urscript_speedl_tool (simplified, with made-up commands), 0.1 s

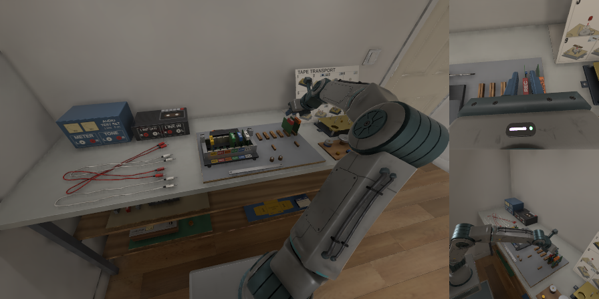R 326 375 722, -15 73 67, 97 -1 22, 24. Base. Camera 504, 0 65 76, 100 0 0

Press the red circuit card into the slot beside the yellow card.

speedl(in_tool([0.000, 0.000, 0.000, 0.00, 0.00, 0.00]), a=5)
rq_move(199)
set_base([0.000, 0.000, 0.00])
